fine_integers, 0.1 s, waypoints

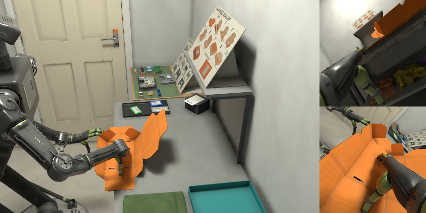R 465 -78 757, 2 3 -100, 5 100 3, 96, tips 15 -37 105, 21 130 107, 4 130 108, -12 131 104, -31 125 83. L 337 227 670, 80 -14 -59, -58 10 -81, 96, tips 15 35 107, 21 -129 108, 4 -129 109, -13 -130 106, -30 -122 87. Base. Camera 476 -1337 1850, 13 85 -52, 99 -16 -1
46542,-7812,75668,846,31188,413,9600,1466,-3687,10512,2071,12954,10700,411,13029,10814,-1227,13083,10439,-3081,12508,8312,33702,22657,67013,-15327,18113,-9292,9600,1530,3537,10738,2125,-12868,10794,366,-12899,10895,-1266,-12978,10577,-2977,-12249,8651,0,0,0

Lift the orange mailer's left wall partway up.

46051,-8416,73695,720,31413,-258,9600,1335,-2613,11376,2104,12945,10687,488,11105,11712,-1231,13044,10474,-3149,12519,8318,33775,22657,66931,-15372,18173,-9247,9600,1543,3483,10748,2117,-12849,10782,373,-12904,10886,-1257,-12913,10592,-3004,-12412,8455,5,16,2
